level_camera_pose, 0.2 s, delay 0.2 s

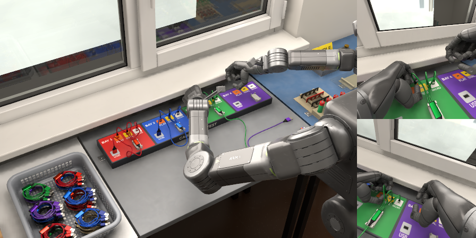R 204 1075 1400, -41 91 -10, -51 -14 85, 6, tips 17 32 106, 18 62 108, 6 44 74, -10 41 66, -21 39 59. L 104 1120 1362, 39 78 49, 49 27 -83, 5, tips 17 -32 106, 18 -62 108, 6 -44 74, -10 -40 66, -21 -39 60. Base. Camera 1160, 0 67 75, 100 0 0
R551769600459591490449486585006t500500500i500500500m500500500r500500500l500500500 L526780590539578549549527417005t500500500i500500500m500500500r500500500l500500500 B500500500

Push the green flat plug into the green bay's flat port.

R551769600459591490449486585005r500500499 L526780590538578549549527417000t500495500i500505500
